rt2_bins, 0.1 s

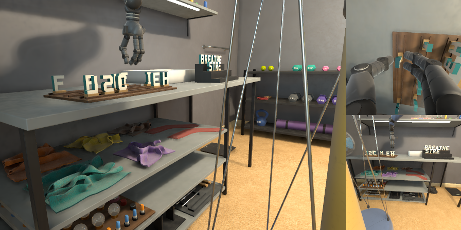R 772 -81 936, 12 0 -99, -99 -8 -12, 24, tips 0 -36 177, 15 10 178, -15 10 178. Base. Camera -118 645 906, 64 -74 -21, -76 -65 -2

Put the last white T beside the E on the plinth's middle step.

0 129 136 122 128 128 128 215 128 128 128 128 128 128 128 128 128 128 128 128
